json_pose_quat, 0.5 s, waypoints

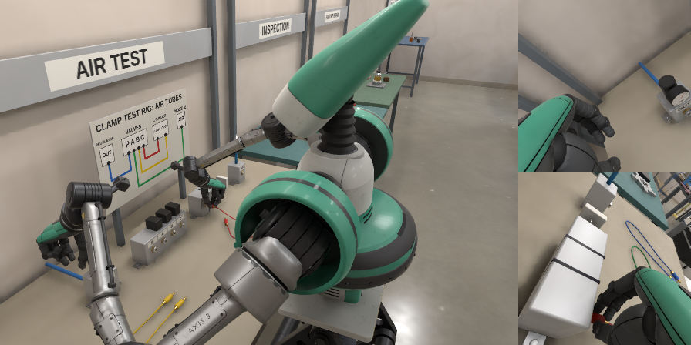R 536 -382 55, -2 0 -100, -20 -98 0, 6, tips 15 38 124, 24 59 126, 6 59 125, -10 43 56, -22 42 51. L 501 242 253, 0 0 -100, -100 0 0, 24, tips 15 -27 124, 24 -66 125, 6 -66 125, -10 -41 66, -21 -39 60. Base. Camera -135 691 798, 37 -82 -44, -91 -41 1
{"right": {"position": [0.536, -0.382, 0.055], "rotation": [0.001, 0.995, -0.102, -0.008], "gripper": 0.006, "thumb": [0.015, 0.038, 0.124], "index": [0.024, 0.059, 0.126], "middle": [0.006, 0.059, 0.125], "ring": [-0.010, 0.043, 0.056], "little": [-0.022, 0.042, 0.051]}, "left": {"position": [0.501, 0.242, 0.253], "rotation": [0.000, 0.707, -0.707, 0.000], "gripper": 0.024, "thumb": [0.015, -0.027, 0.124], "index": [0.024, -0.066, 0.125], "middle": [0.006, -0.066, 0.125], "ring": [-0.010, -0.041, 0.066], "little": [-0.021, -0.039, 0.060]}, "base": [0.000, 0.000, 0.000]}

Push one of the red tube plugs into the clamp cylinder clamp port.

{"right": {"position": [0.535, -0.382, 0.054], "rotation": [0.001, 0.995, -0.102, -0.009], "gripper": 0.021, "thumb": [0.015, 0.027, 0.124], "index": [0.024, 0.066, 0.125], "middle": [0.006, 0.067, 0.125], "ring": [-0.010, 0.041, 0.065], "little": [-0.021, 0.040, 0.060]}, "left": {"position": [0.501, 0.242, 0.254], "thumb": [0.015, -0.026, 0.125], "index": [0.024, -0.067, 0.125]}, "base": [0.000, 0.000, -0.001]}
